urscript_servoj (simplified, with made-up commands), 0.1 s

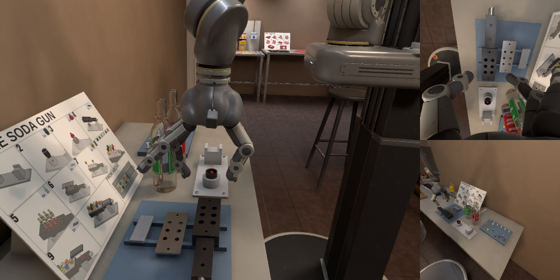R joints -40 40 13 112 -28 34 52, 383 386 177, 3 0 -100, 99 11 3, 71, tips 0 -48 176, 30 124 157, 0 46 178, -30 125 157. Torso joints 869. Base. Camera 298 879 451, 15 -91 -39, -98 -17 2
servoj([-0.6955, 0.6963, 0.2266, 1.9600, -0.4955, 0.5855, 0.9096])
rq_move(136)
set_thumb([0.000, -0.048, 0.176])
set_index([0.030, 0.124, 0.157])
set_middle([0.000, 0.046, 0.178])
set_ring([-0.030, 0.125, 0.157])
set_torso([0.869])
set_base([0.000, 0.000, 0.0000])

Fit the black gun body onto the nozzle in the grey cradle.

servoj([-0.6937, 0.6842, 0.2290, 1.9612, -0.4914, 0.5970, 0.9000])
rq_move(135)
set_thumb([0.000, -0.049, 0.175])
set_ring([-0.030, 0.124, 0.157])
set_torso([0.844])
set_base([0.000, 0.000, 0.0005])
